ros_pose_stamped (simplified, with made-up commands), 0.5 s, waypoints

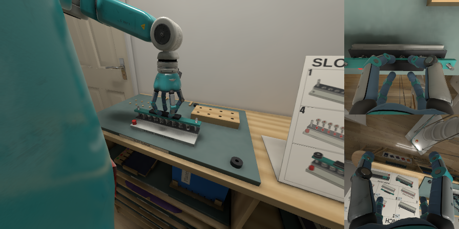R 383 -167 317, 0 0 -100, 0 100 0, 126, tips 0 -73 123, 72 0 123, 0 72 123, -72 0 123. L 319 373 95, -2 1 -100, 97 -25 -2, 39, tips 0 26 123, 26 0 123, 0 -27 123, -27 0 123. Base. Head 55 28. Camera 129 75 270, 51 72 -47, 82 -57 0
right_pose: {position: {x: 0.3834, y: -0.1674, z: 0.3173}, orientation: {x: 0.000, y: -1.000, z: -0.001, w: 0.002}}
right_gripper: {position: 0.1261}
right_thumb: {thumb_x: 0.0000, thumb_y: -0.0726, thumb_z: 0.1232}
right_index: {index_x: 0.0724, index_y: 0.0000, index_z: 0.1233}
right_middle: {middle_x: 0.0000, middle_y: 0.0724, middle_z: 0.1233}
right_ring: {ring_x: -0.0724, ring_y: 0.0000, ring_z: 0.1233}
left_pose: {position: {x: 0.3190, y: 0.3734, z: 0.0954}, orientation: {x: -0.792, y: -0.611, z: 0.005, w: 0.008}}
left_gripper: {position: 0.0393}
left_thumb: {thumb_x: 0.0000, thumb_y: 0.0258, thumb_z: 0.1227}
left_index: {index_x: 0.0257, index_y: 0.0000, index_z: 0.1234}
left_middle: {middle_x: 0.0000, middle_y: -0.0269, middle_z: 0.1232}
left_ring: {ring_x: -0.0269, ring_y: 0.0000, ring_z: 0.1229}
base: {forward: 0.0000, left: 0.0000, turn_left: 0.000}
head: {pan: 0.960, tilt: 0.488}

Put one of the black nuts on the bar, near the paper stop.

right_pose: {position: {x: 0.3834, y: -0.1675, z: 0.3174}, orientation: {x: 0.000, y: -1.000, z: -0.001, w: 0.002}}
left_pose: {position: {x: 0.4085, y: 0.4085, z: 0.1173}, orientation: {x: -0.650, y: -0.760, z: 0.006, w: 0.006}}
left_gripper: {position: 0.0409}
left_thumb: {thumb_x: 0.0000, thumb_y: 0.0268, thumb_z: 0.1227}
left_index: {index_x: 0.0277, index_y: 0.0000, index_z: 0.1234}
left_middle: {middle_x: 0.0000, middle_y: -0.0278, middle_z: 0.1232}
left_ring: {ring_x: -0.0279, ring_y: 0.0000, ring_z: 0.1229}
base: {forward: 0.0000, left: 0.0001, turn_left: 0.000}
head: {pan: 0.958, tilt: 0.488}
